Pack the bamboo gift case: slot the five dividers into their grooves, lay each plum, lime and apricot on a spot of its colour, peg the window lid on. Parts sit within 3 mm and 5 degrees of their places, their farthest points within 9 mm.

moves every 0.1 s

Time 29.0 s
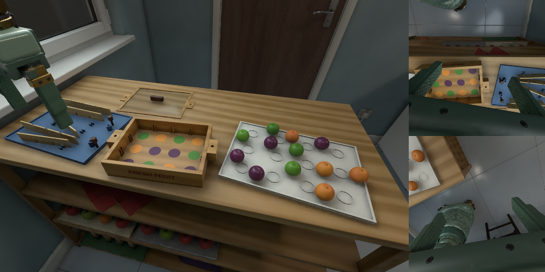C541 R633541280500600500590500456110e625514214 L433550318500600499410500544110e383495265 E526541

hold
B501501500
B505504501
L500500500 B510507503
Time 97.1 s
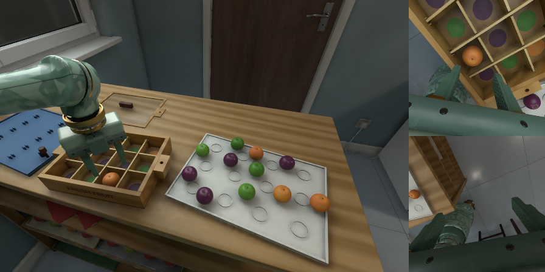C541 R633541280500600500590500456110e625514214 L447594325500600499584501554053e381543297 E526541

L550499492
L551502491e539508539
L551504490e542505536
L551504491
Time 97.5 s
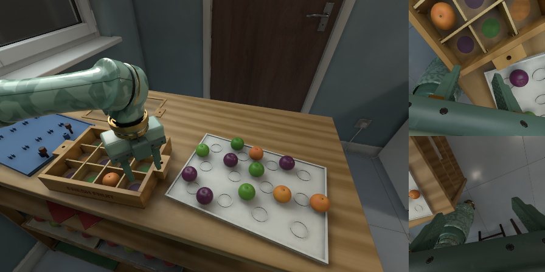C541 R633541281500600500590500456110e625514214 L469595321499600499584501554053e398547314 E526541

L551504491
L551504491
L550505491
L545507492
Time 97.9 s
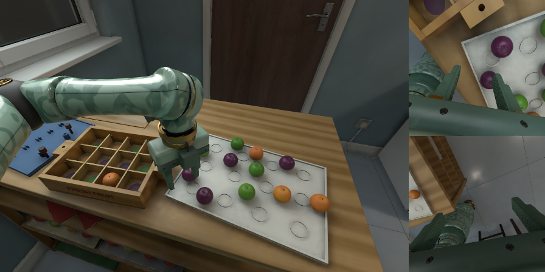C541 R633542281500600500590500456110e625514214 L492597317499600499584502554053e420549325 E526541

L532509494
L518510496
L508506499
hold
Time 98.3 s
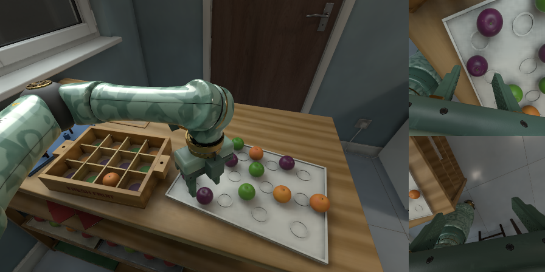C541 R633542281500600500590500456110e625514214 L501600316499600499584501554053e430551328 E526541

hold
L499500499
L499501499501500500497
L499504499501500500496
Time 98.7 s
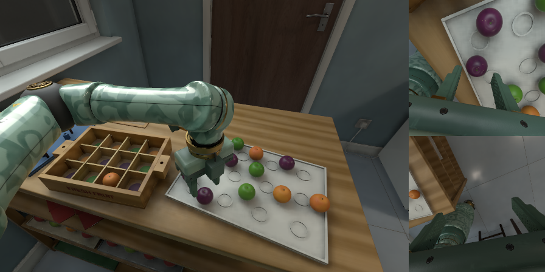C541 R633542281500600500590500456110e625514214 L501601316500600500584501554049e430551328 E526541

L500508499500500499497
L500513500
L500515500500500500497
L500514499
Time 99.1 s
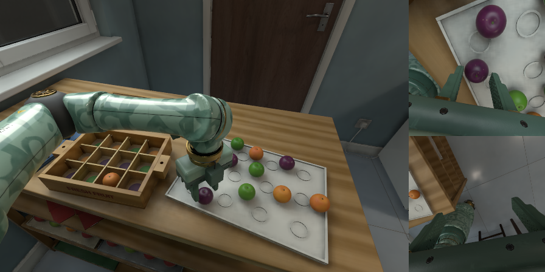C541 R633542281500600500590500456110e625514214 L501607316500600499584500554044e430555327 E526541

L499511499500500500497
L499506500
L499502500500500500497
hold
hold
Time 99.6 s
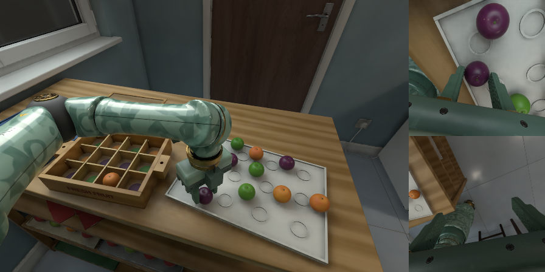C541 R633542281500600500590500456110e625514214 L501609316500600499584500554040e429557327 E526541

L500493500
L500482500
L499467499
L495456500
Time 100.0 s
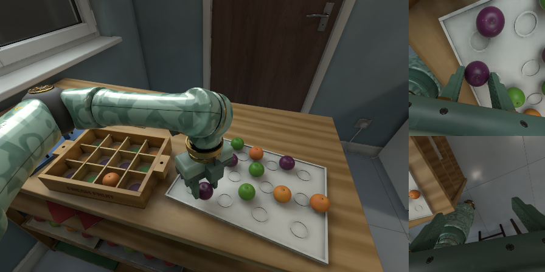C541 R633542281500600500590500456110e625514214 L501601316500600499584500554040e430551328 E526541

L481458503e482475499
L467468506500500500500e467483493
L455483508
L449494509
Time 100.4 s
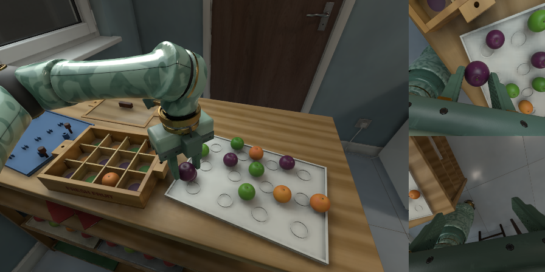C541 R633541280500600500590500456110e625514213 L488587318501600499584500554040e417543324 E526541

L447501509500500500500
L447502509
L447502509
L446501510
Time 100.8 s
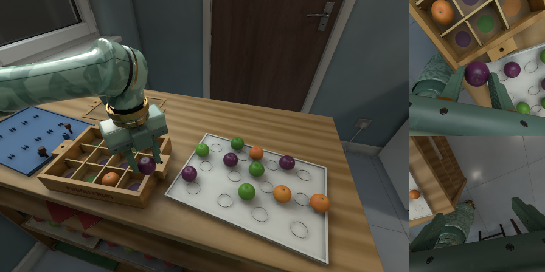C541 R633541280500600500590501456110e625514213 L466587322501600499584499554040e394543311 E526541

L446502510
L446502509
L447501509
L447501509
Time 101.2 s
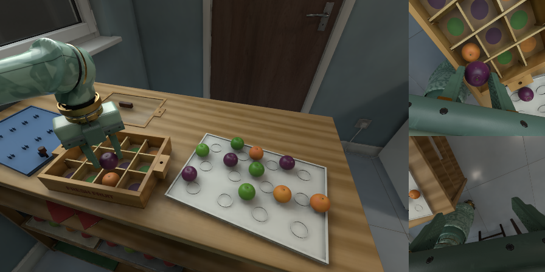C541 R633541280500600500590501456110e625514213 L443588327501600499584499554040e379541293 E526541

L447501509
L447501509
L449503509
L453506508
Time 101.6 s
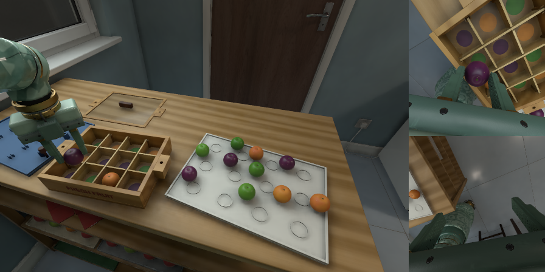C541 R633541280500600500590501456110e625514214 L420589331501600499584499554040e371537277 E526541

L467509506
L481510503e497504492
L492507501e499503497
Le499501498
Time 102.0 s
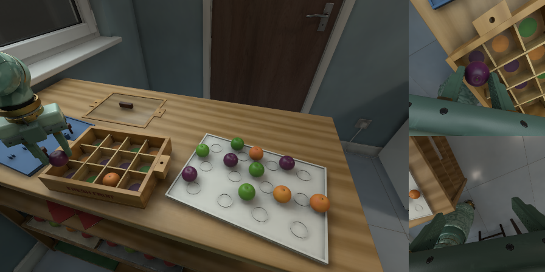C541 R633541281500600500590500456110e625514214 L410593333501600499584500554040e370537273 E526541

hold
hold
hold
hold
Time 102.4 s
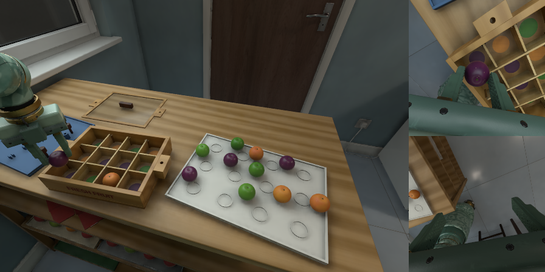C541 R633541281500600500590500456110e625514214 L410593333501600500584500554040e370537273 E526541

L501499500
L501499500
hold
hold
L500507499
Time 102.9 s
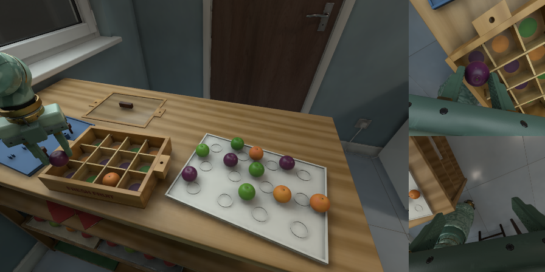C541 R633541280500600500590500456110e625514214 L411593333501600499584500554040e370537273 E526541

L500515499
L500519499
L500520499
L500518499
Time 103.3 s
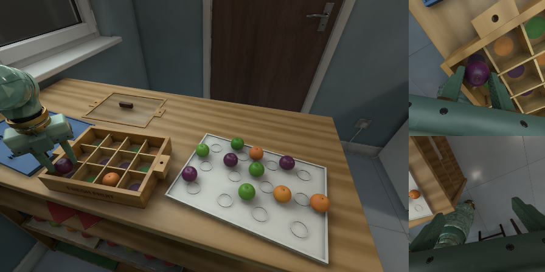C541 R633541280500600500590500456110e625514214 L411601333501600499584500554040e370538273 E526541

L499514500
L499512500
L500510500
L500505499
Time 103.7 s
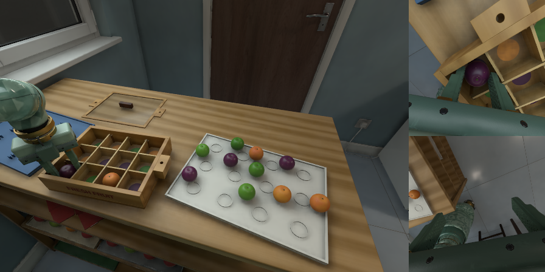C541 R633541280500600500590500456110e625514214 L411607333501600499584500554040e370538274 E526541

L500501499
hold
hold
L500500500500500500504
hold
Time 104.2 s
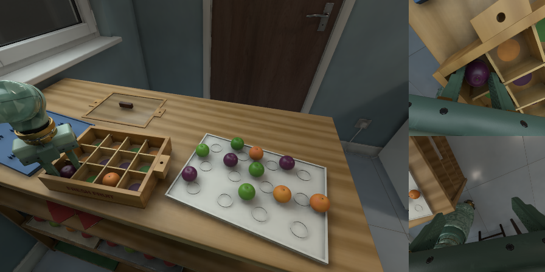C541 R633541281500600500590500456110e625514214 L411607333501600500584500554041e370538274 E526541

hold
hold
hold
hold
L500492499
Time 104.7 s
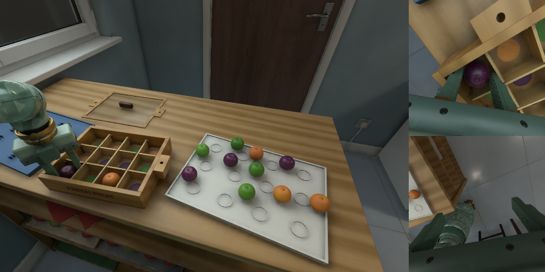C541 R633541280500600500590500456110e625514214 L411607333501600499584500554044e370538274 E526541

L501482499
L505470499
L512463499500500500509
L528473497
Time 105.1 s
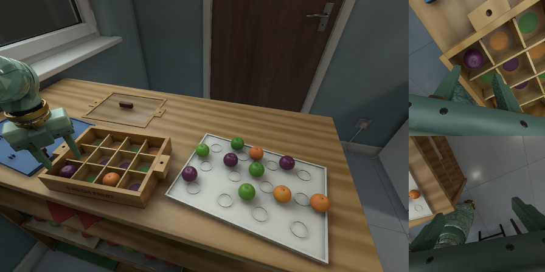C541 R633541281500600500590500456110e625514214 L415594333501600500584499554053e370537274 E526541

L543488495
L550498494
L552501494
L552502493
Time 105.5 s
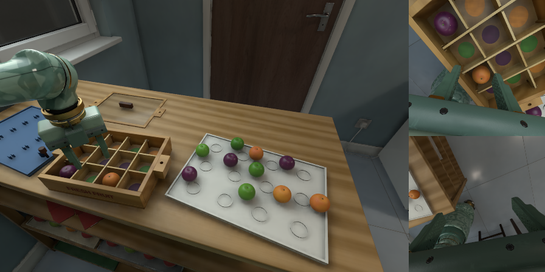C541 R633541281500600500590500456110e625514214 L436593330500600500584500554053e375539287 E526541

L552502493
L551502494e528510540
L551501494
L551501494
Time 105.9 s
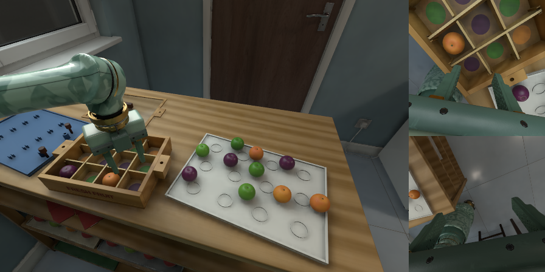C541 R633541280500600500590500456110e625514214 L459594327500600500584500554053e387544304 E526541

L552502493
L551501494
L551501493
L551501493
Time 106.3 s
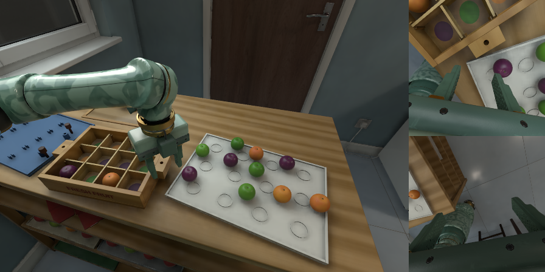C541 R633541280500600500590500456110e625514214 L482595324500600499584500554053e407547320 E526541

L551501494500500500500
L551502494
L551502493
L550501493
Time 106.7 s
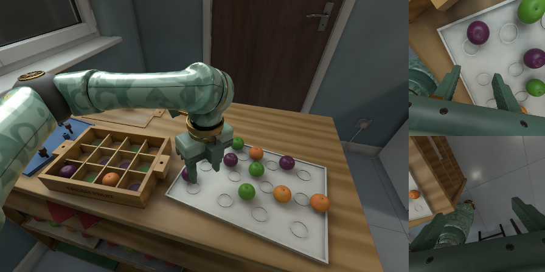C541 R633541280500600500590500456110e625514214 L504596321499600499584501554053e430547328 E526541

L550501494
L549503494
L546505495
L533508496
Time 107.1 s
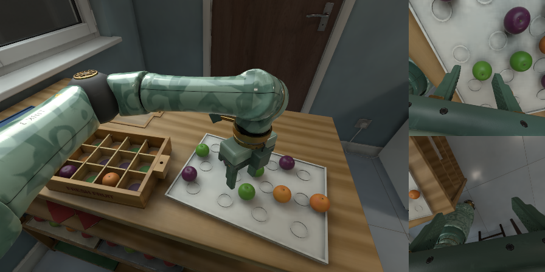C541 R633541280500600500590500456110e625514214 L524598319499600499584501554053e451547329 E526541

L518509498
L507506500
hold
hold
hold
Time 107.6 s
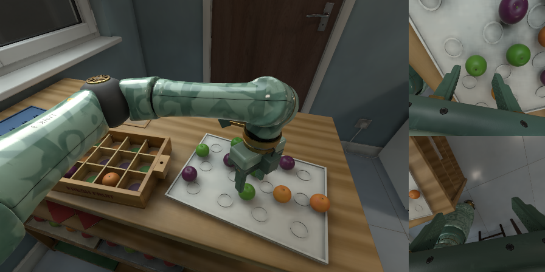C541 R633541280500600500590500456110e625514214 L528600319500600499584500554053e456549329 E526541

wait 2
L499500499
hold
L499499500
L499499500
hold
L500500499500500500497
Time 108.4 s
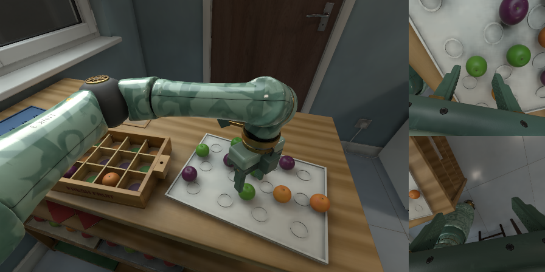C541 R633541280500600500590500456110e625514214 L527600319500600499584500554053e455549329 E526541

L500504499500500500496
L499509499
L499513499500500500497
L500515499
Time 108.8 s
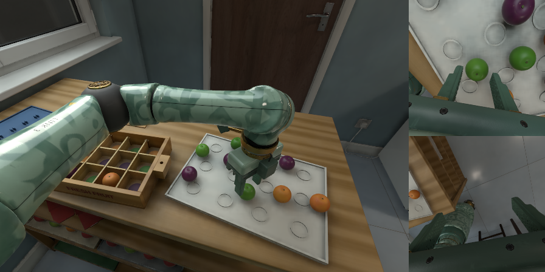C541 R633541280500600500590500456110e625514214 L527605318500600499584500554046e455552328 E526541

L500514499500500500497
L500510500
L499506500500500500497
hold
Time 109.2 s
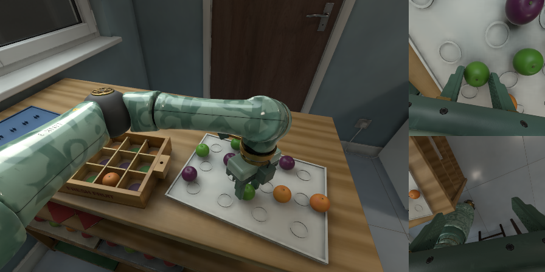C541 R633541280500600500590500456110e625514214 L527608318500600499584500554041e455555328 E526541

hold
hold
L500493500
L499483500
L499467499
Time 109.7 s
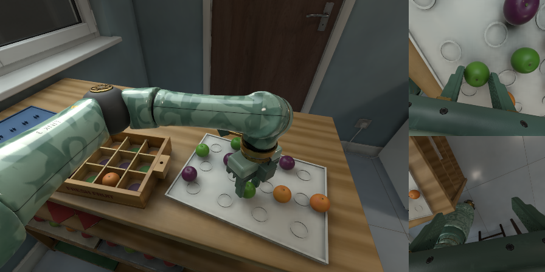C541 R633541280500600500590500456110e625514213 L527605318500600499584501554041e455552328 E526541

L495456500
L482458501
L468467503
L457481505500500500500e458491501
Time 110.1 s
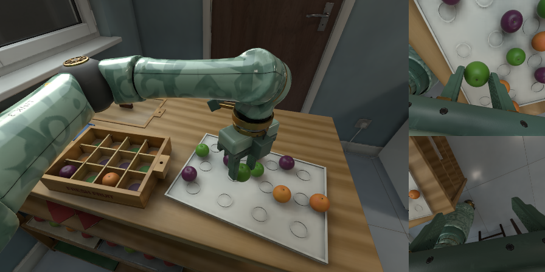C541 R633541280500600500590501456110e625514214 L520589319500600500584500554041e448540330 E526541

L450494505
L447501505
L446501505
L446501505
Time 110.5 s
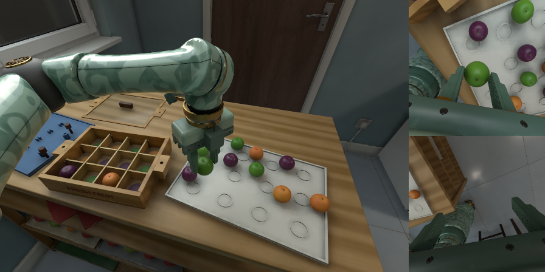C541 R633542281500600500590501456110e625514214 L498587322501600500584500554041e426541327 E526541

L446502505
L446502505
L447502505
L447502506
